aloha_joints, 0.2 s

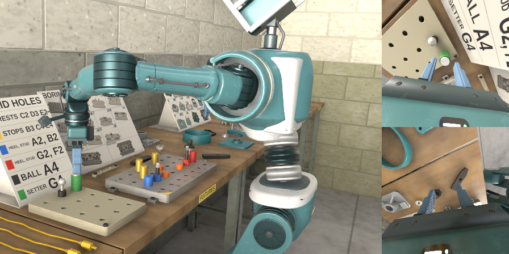R joints 77 83 -69 128 -87 97 -35, 330 -339 167, 0 0 -100, -98 18 0, 50. L joints 103 62 -115 101 93 -76 82, 453 335 91, 0 0 -100, 70 -71 0, 42. Torso joints 429. Base. Camera -266 1133 431, 42 -89 -20, -90 -44 6
[1.796, 1.082, -2.006, 1.760, 1.629, -1.323, 1.426, 0.38, 1.335, 1.451, -1.207, 2.234, -1.510, 1.694, -0.604, 0.46, 0.429, 0.000, 0.000, 0.000]

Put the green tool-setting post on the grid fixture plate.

[1.757, 1.074, -2.014, 1.750, 1.608, -1.284, 1.429, 0.38, 1.335, 1.452, -1.207, 2.234, -1.510, 1.694, -0.604, 0.46, 0.429, 0.000, 0.000, 0.000]
